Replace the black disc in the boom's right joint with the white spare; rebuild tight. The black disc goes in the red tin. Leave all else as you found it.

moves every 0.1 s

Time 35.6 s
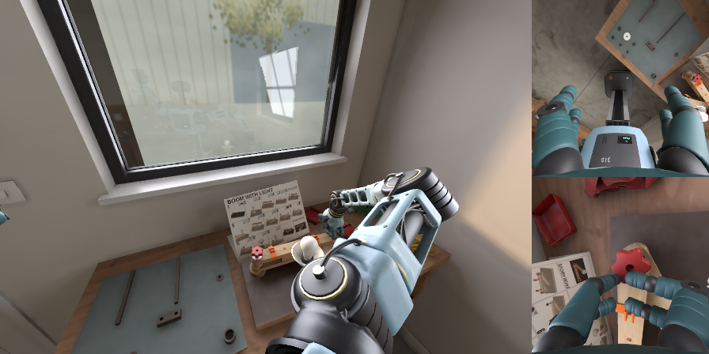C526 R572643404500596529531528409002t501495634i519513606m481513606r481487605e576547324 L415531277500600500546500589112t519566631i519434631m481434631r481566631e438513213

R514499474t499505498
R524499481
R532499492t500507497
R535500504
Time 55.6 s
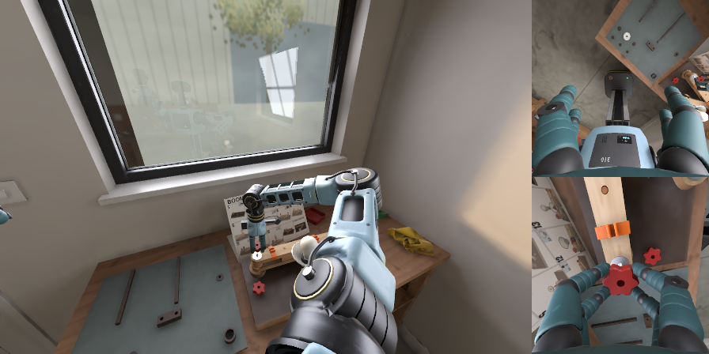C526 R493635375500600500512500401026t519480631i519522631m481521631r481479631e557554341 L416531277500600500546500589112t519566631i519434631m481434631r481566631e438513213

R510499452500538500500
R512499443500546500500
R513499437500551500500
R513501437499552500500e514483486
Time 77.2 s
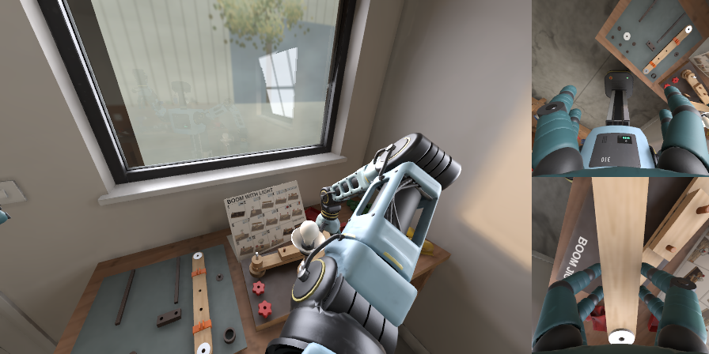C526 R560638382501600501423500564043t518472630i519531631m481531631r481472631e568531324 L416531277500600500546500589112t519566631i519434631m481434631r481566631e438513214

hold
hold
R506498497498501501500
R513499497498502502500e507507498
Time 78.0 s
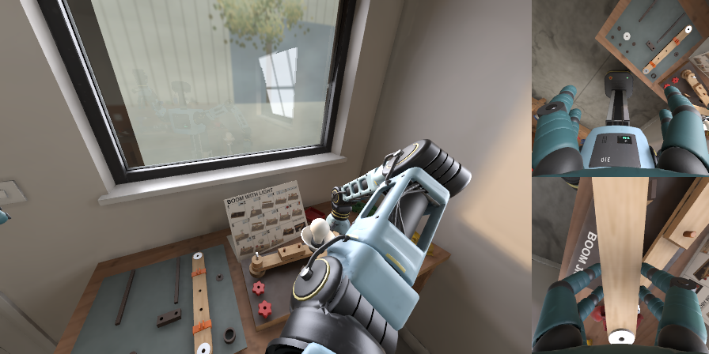C526 R570638381498600498427500569043t518472630i519531631m481531631r481472631e571534323 L416531277500600500546500589112t519566631i519434631m481434631r481566631e438513213

R534501495498506502500
R534501495498507502500
R533502494498507502500
R532504495498507502500
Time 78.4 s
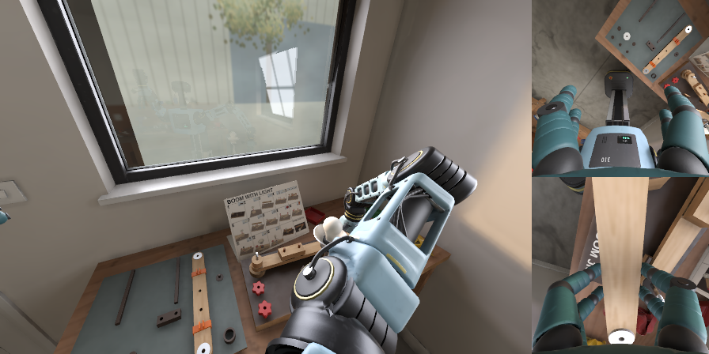C526 R581640380496600497433500574043t518472630i519531631m481531631r481472631e574537321 L415531277500600500546500589112t519566631i519434631m481434631r481566631e438513213

R529508495498506502500
R526512496498505502500
R521517496498504501500
R516520497
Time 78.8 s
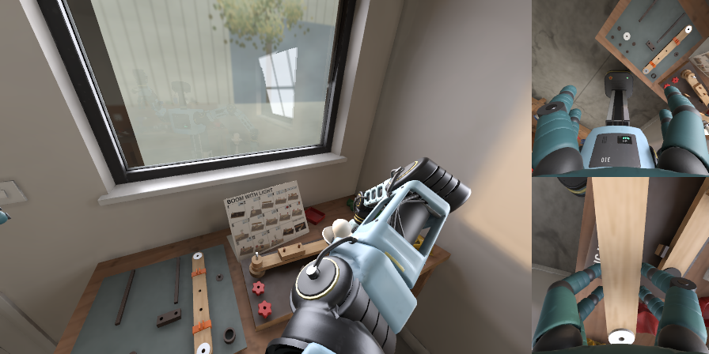C526 R590645379495600495437500578043t518472630i519531631m481531631r481472631e575542323 L415531277500600500546500589112t519566631i519434631m481434631r481566631e437513213

R511523497e501522507
R507524498
R504524498
R502523498
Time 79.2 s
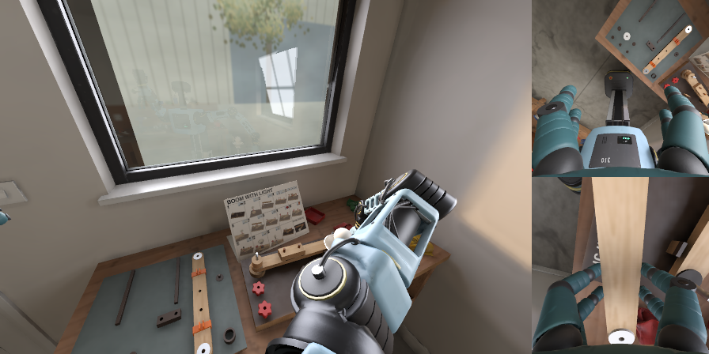C526 R592654379495600495438501578043t518472630i519531631m481531631r481472631e575549325 L415531277500600500546500589112t519566631i519434631m481434631r481566631e437513213

R500522498
R500521498
R500519498
R500517498
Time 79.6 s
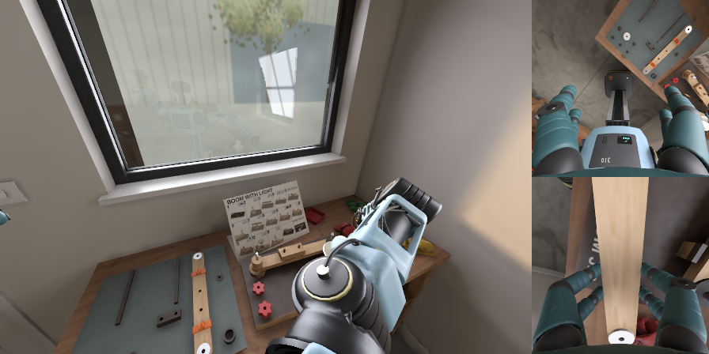C526 R593663379495600495438501578043t518472630i519531631m481531631r481472631e574555328 L415531277500600500546500589112t519566631i519434631m481434631r481566631e437513213

R500514498
R499511497
R499507498
R499503498
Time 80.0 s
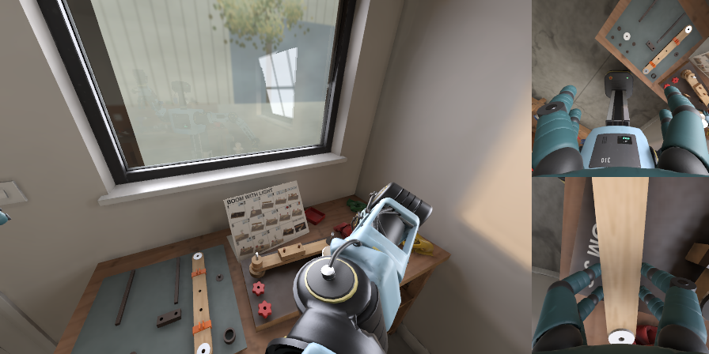C526 R592667379495600495438501578043t518472630i519531631m481531631r481472631e573559330 L415531277500600500546500589112t519566631i519434631m481434631r481566631e437513213

R500500498
hold
R500498498499500502500
hold
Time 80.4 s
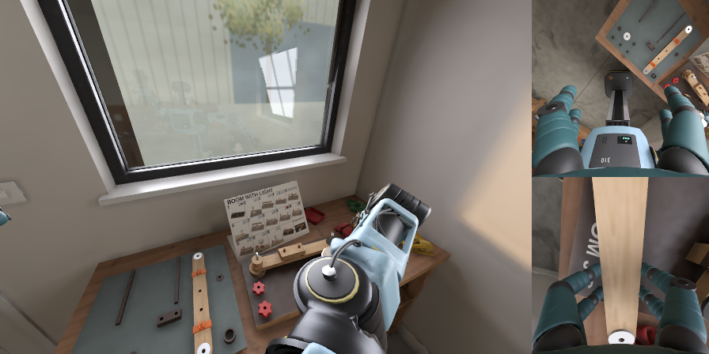C526 R593667379495600496438500578043t518472630i519531631m481531631r481472631e573560330 L415531277500600500546500589112t519566631i519434631m481434631r481566631e437513213

hold
hold
R499500497500500500500t500517495i500473492m500473492r500525492
Rt500499500i500499500m500499500r500499500
Rt500498500i500502500m500502500r500498500
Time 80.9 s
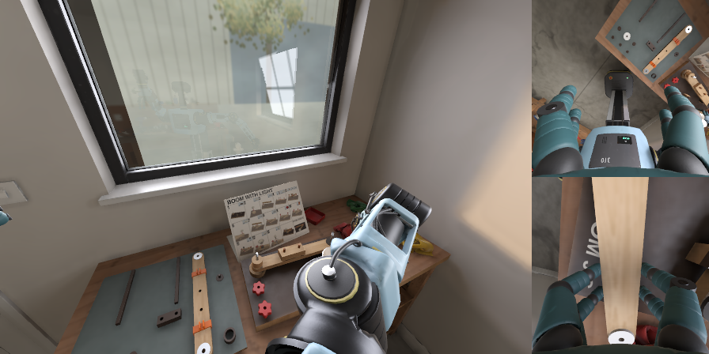C526 R593668379496600497438500578045t518471630i519531631m481531631r481471631e573560330 L415531277500600500546500589112t519566631i519434631m481434631r481566631e437513214

R500498498t500496500i500504500m500504500r500496500
R500487498499501501500t500492500i500508500m500508500r500492500
R500475498t500491500i500508500m500508500r500490500
R500465498t500494500i500504500m500504500r500494500e508477488
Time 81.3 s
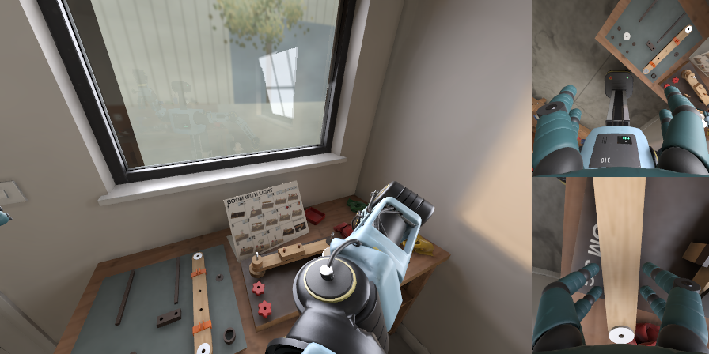C526 R592664379495600496438500579059t518463631i519538631m481538631r481464631e573557329 L415531277500600500546500589112t519566631i519434631m481434631r481566631e437513213

R500459498t500498500
R500453499
R500448499
R500451499
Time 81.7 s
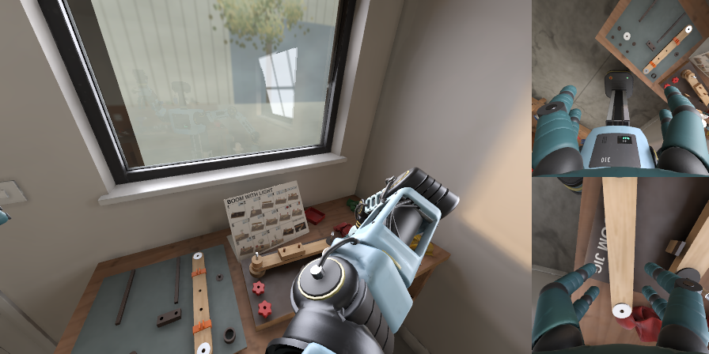C526 R592650379495600496438500579063t518461631i519540631m481540631r481461631e576547324 L415531277500600500546500589112t519566631i519434631m481434631r481566631e438513214

R500459499
R500473499
hold
hold
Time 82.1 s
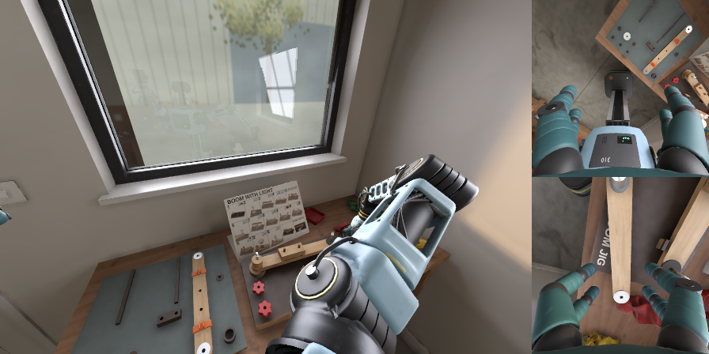C526 R592639379495600496438500579063t518461631i519540631m481540631r481461631e576540321 L415531277500600500546500589112t519566631i519434631m481434631r481566631e438513214

hold
hold
hold
Rt500499501i500501501m500501501r500499501
Rt500492502i500508502m500508502r500492502
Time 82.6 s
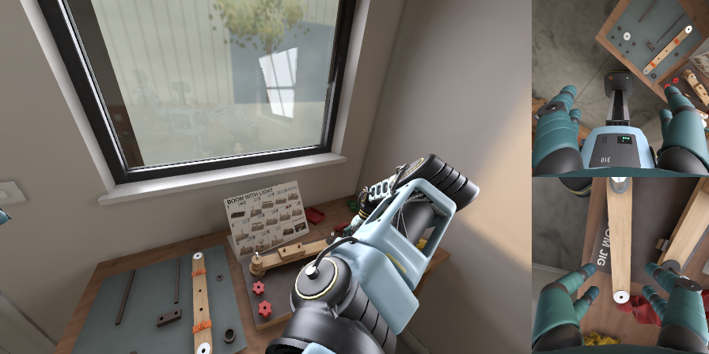C526 R592639379495600496438500579064t518460631i519540632m481540631r481460631e576540321 L415531277500600500546500589112t519566631i519434631m481434631r481566631e438513214

Rt500483502i500517502m500517502r500482502
Rt500478500i500523500m500523500r500477500
Rt500481498i500519498m500519498r500480498
Rt500489498i500512498m500512498r500488498
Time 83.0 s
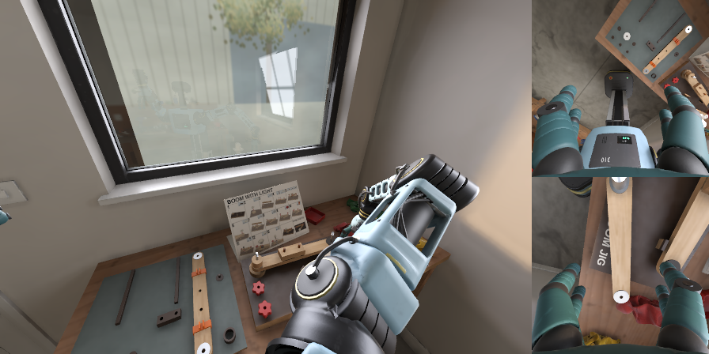C526 R592639379495600496438500579106t518439632i519561633m481560632r481440632e576540321 L415531277500600500546500589112t519566631i519434631m481434631r481566631e438513214

hold
hold
hold
R495499508501492500500t500512500i500488500m500488500r500512500
R489499517502484500500
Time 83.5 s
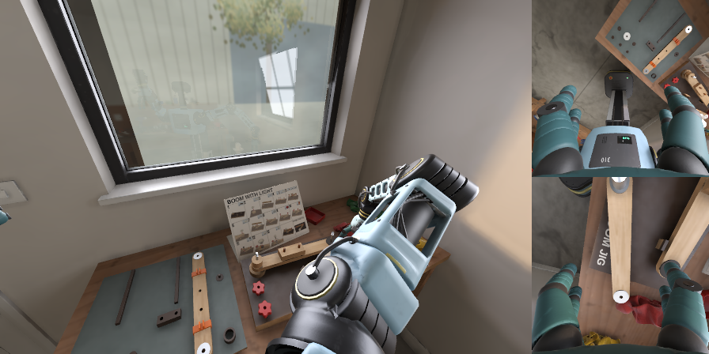C526 R592639380495600496437500578111t518437631i519564632m481564631r481436631e576540321 L415531277500600500546500589112t519566631i519434631m481434631r481566631e438513214

R484499526502478499500t500512500m500489500r500511500e494514513
R482500529503476499500t500511499i500490499m500490499r500510499
R481500531503475499500t500512496i500490499m500489499r500511499
R481499531503474498500t500512491i500489497m500489495r500511495
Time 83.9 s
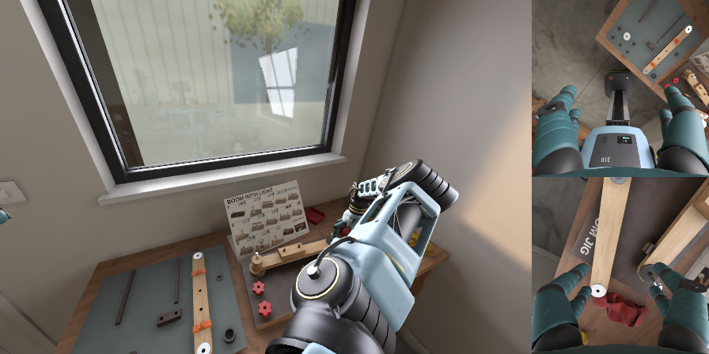C526 R586639389496600497418499558080t518454630i519550631m481549631r481451631e574545326 L415531277500600500546500589112t519566631i519434631m481434631r481566631e438513214

R481499531503474498500t500518483i500488489m500488488r500513488
R482499530503475498500t500515485i500484484m500483483r500517483
R483499527502477499500t500511489i500485484m500486485r500514485
R485499523502480499500t500503496i500489488m500490489r500510489
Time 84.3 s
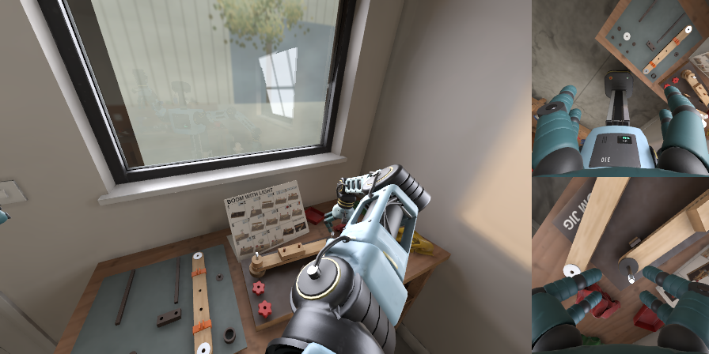C526 R580639400499600499405500531044t519472613i519532618m481531617r481469617e569550332 L415531277500600500546500589112t519566631i519434631m481434631r481566631e438513214

R490500515502487499500t500501497i500496494m500496495r500503495
Rt500500499i500497496m500498497r500502497
Rt500504498i500494498m500494498r500505498
Rt500501500i500499500m500499500r500501500
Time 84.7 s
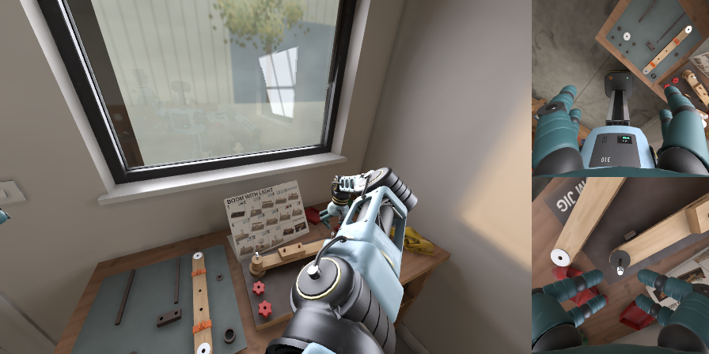C526 R578639404500600500402500520036t519474611i519526611m481526611r481474611e567552334 L416531277500600500546500589112t519566631i519434631m481434631r481566631e438513213

Rt500499500i500501500m500500499r500499500
R500499498500500500500i500502500m500502500r500498500
R500505499
R500517499
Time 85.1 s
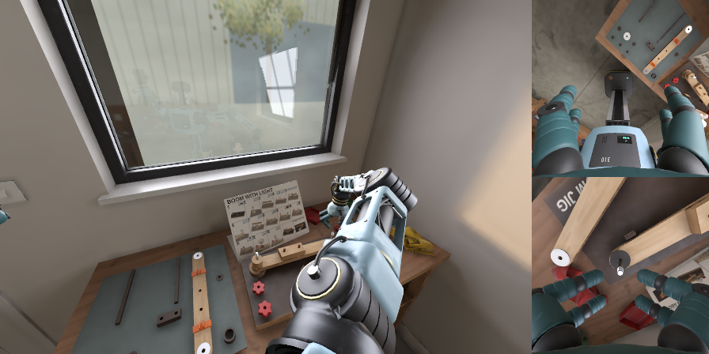C526 R578639404500600500402500520036t519474611i519526611m481526611r481474611e567552335 L415531277500600500546500589112t519566631i519434631m481434631r481566631e438513214

R500529499
R501536498
R501538498
R501539498
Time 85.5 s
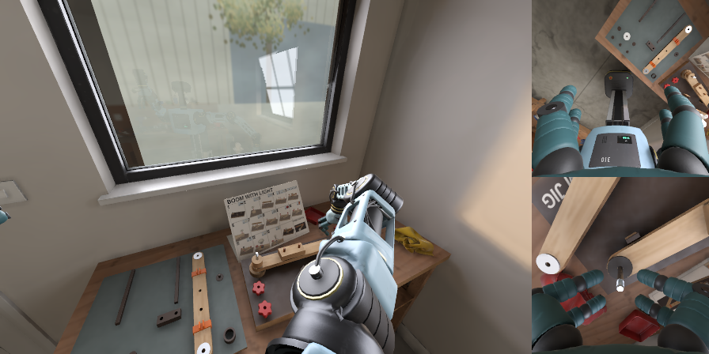C526 R578651404500600499402500520036t519474611i519526611m481526611r481474611e563559338 L416531277500600500546500589112t519566631i519434631m481434631r481566631e438513214

R500535499
R500528499
R500519499
hold
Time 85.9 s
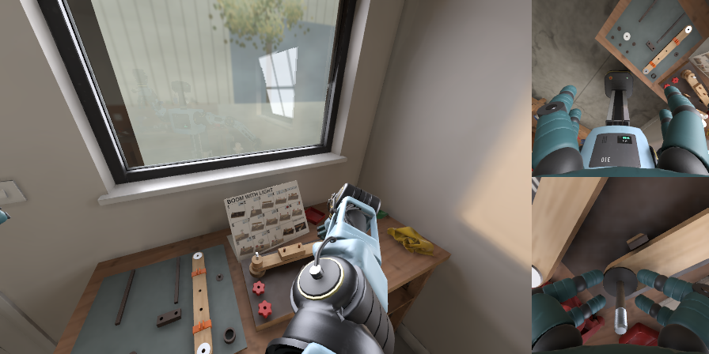C526 R578661404500600500402500520036t519474611i519526611m481526611r481474611e556566342 L416531277500600500546500589112t519566631i519434631m481434631r481566631e438513213

hold
hold
hold
hold
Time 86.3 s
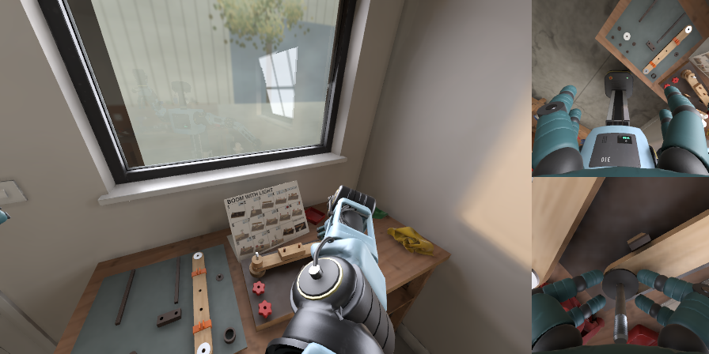C526 R578662404500600500402500520036t519474611i519526611m481526611r481474611e555567343 L416531277500600500546500589112t519566631i519434631m481434631r481566631e438513214

R500499498t500504498i500497498m500497498r500503498
hold
Rt500504499i500497499m500497499r500503499
Rt500505500i500496500m500496500r500504500
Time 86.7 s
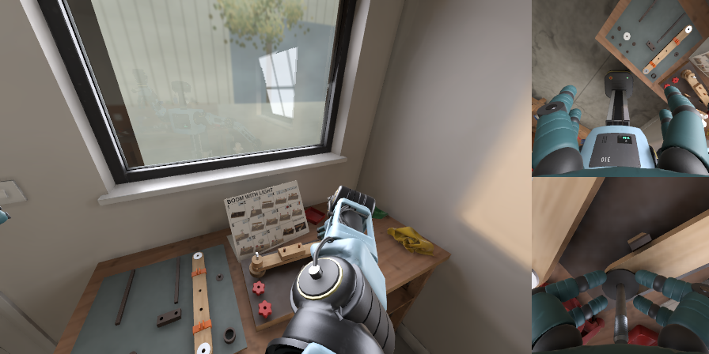C526 R578663404500600500402500520030t519478609i519524609m481523609r481476609e555568343 L416531277500600500546500589112t519566631i519434631m481434631r481566631e438513214

Rt500505500i500495500m500495500r500505500
Rt500505500i500495500m500495500r500505500
Rt500505500i500495500m500495500r500505500
Rt499500500i500499500m500495500r500505500
